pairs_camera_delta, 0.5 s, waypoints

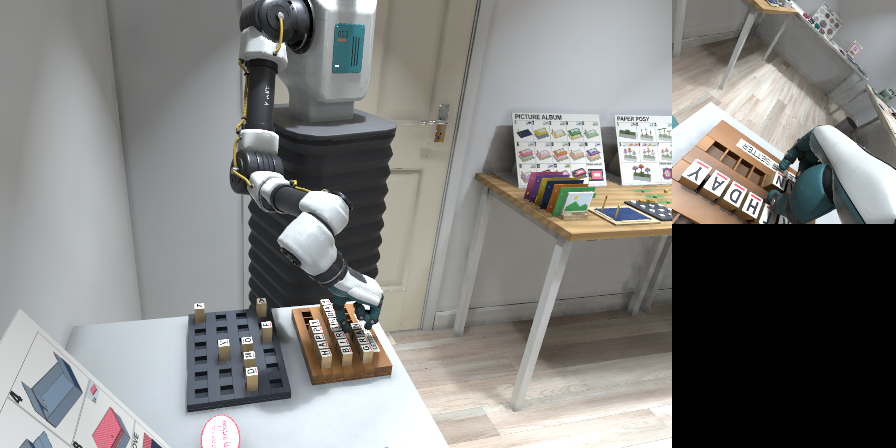R 40 191 908, -3 91 42, 97 -8 25, 15, tips 15 26 124, 16 69 125, 7 43 68, -10 41 61, -22 40 54. Base. Camera 578, 7 -91 -41

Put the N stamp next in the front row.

position x=-1 y=-14 z=-8 grip=-1 thumb thumb_x=+0 thumb_y=+1 thumb_z=+0 index index_x=-1 index_y=-1 index_z=+0 middle middle_x=-1 middle_y=+0 middle_z=+6 ring ring_x=+0 ring_y=-1 ring_z=+5 little little_x=+1 little_y=-1 little_z=+5 | base forward=+0 left=+0 turn_left=+0.0
